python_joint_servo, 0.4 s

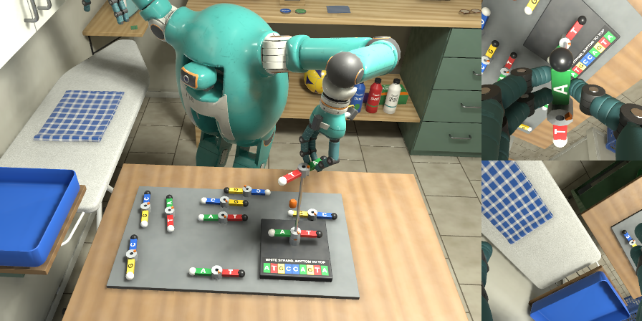R joints -8 147 62 89 -34 107 139, 313 -201 459, 0 0 -100, 0 100 0, 126, tips 0 -75 146, 12 74 147, -12 74 147. L joints 119 110 -91 88 -69 99 70, 387 530 291, 11 -9 -99, 42 91 -4, 12, tips 0 14 145, 12 -15 146, -12 -15 146. Torso joints 468. Base. Camera 1139 821 949, -64 -43 -64, -56 83 0
right.servo_j([-0.135, 2.566, 1.085, 1.560, -0.589, 1.874, 2.418])
right.gripper.move(0.126)
right.move_thumb(0.000, -0.075, 0.146)
right.move_index(0.012, 0.074, 0.147)
right.move_middle(-0.012, 0.074, 0.147)
left.servo_j([2.073, 1.919, -1.595, 1.540, -1.202, 1.725, 1.225])
left.gripper.move(0.012)
left.move_thumb(0.000, 0.014, 0.145)
left.move_index(0.012, -0.015, 0.146)
left.move_middle(-0.012, -0.015, 0.146)
torso.move(0.468)
base.move(0.000, 0.000, 0.000)

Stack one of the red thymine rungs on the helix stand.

left.servo_j([2.027, 1.938, -1.618, 1.584, -1.200, 1.651, 1.223])
left.gripper.move(0.000)
left.move_thumb(0.000, -0.001, 0.138)
left.move_index(0.012, -0.004, 0.143)
left.move_middle(-0.012, -0.002, 0.141)
